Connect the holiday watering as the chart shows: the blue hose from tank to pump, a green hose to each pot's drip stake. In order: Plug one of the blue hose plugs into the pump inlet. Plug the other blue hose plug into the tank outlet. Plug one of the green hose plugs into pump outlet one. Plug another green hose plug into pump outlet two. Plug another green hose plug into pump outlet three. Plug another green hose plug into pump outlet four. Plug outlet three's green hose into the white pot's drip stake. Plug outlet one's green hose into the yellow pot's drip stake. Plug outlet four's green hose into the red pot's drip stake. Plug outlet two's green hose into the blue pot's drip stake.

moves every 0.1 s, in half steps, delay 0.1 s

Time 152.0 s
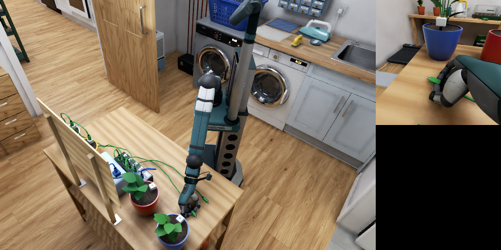C544 R518762381538580454423500436004t517532607i518559608m506543574e531663490

R497474503500496506500t501505497i501494497m500501498
R495446505501492511500t501508496i502492495m501500497
R490430507503486520500t501505498i501495497m501500497
R485432508502480528500t500503499i500496498m500500497
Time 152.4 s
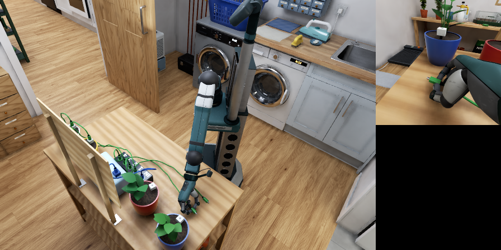C544 R517754382536582456426496433002t518533606i519558608m506543571e532659493

R481442507504478530500m500500497
R481450507505478533500m500500497
R482454505505478533500m500500497
R482456505504478530500
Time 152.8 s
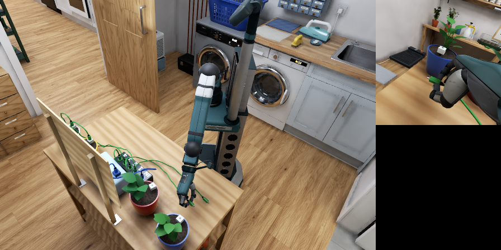C544 R512743384522590463440482422003t518533606i518558608m507543568e532653498

R481456507504478530500m500500497
R481456507505478533500
R482458505506478531500
R482458505506478531500m500501499
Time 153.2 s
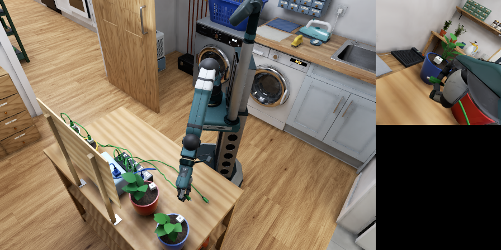C544 R508733385506595468459473413003t518533606i518558608m507543565e531649503

R481458507503478532500
R481460509503480532500
R479462508506480531500
R479464507506480531500
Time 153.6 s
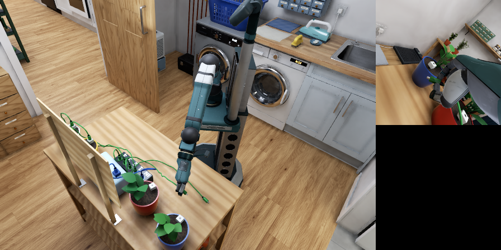C544 R503725387488595471480469407003t518533606i518558608m507544564e532646506

R479466508505480533500
R476466510505480533500
R476470510507480533500
R474474509507482533500
